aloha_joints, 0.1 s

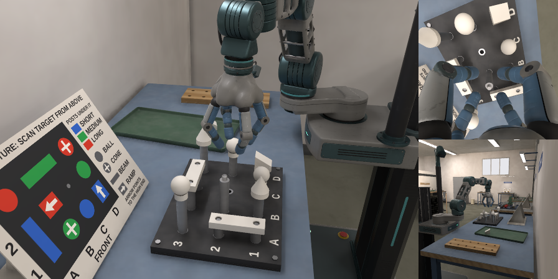R joints -17 -54 27 71 4 81 -49, 372 464 188, 1 1 -100, -44 90 0, 51, tips 0 -35 157, 34 0 156, 0 35 156, -33 0 156. Torso joints 577. Base. Camera 296 1174 571, 16 -87 -47, -98 -19 0
[-0.295, -0.938, 0.473, 1.244, 0.066, 1.412, -0.862, 0.32, 0.000, -0.035, 0.157, 0.034, 0.000, 0.156, 0.000, 0.035, 0.156, -0.033, 0.000, 0.156, 0.577, 0.000, 0.000, 0.000]

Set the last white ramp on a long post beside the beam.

[-0.198, -0.973, 0.376, 1.380, 0.024, 1.390, -0.640, 0.33, 0.000, -0.036, 0.157, 0.036, 0.000, 0.157, 0.000, 0.036, 0.157, -0.035, 0.000, 0.157, 0.577, 0.000, 0.000, 0.000]
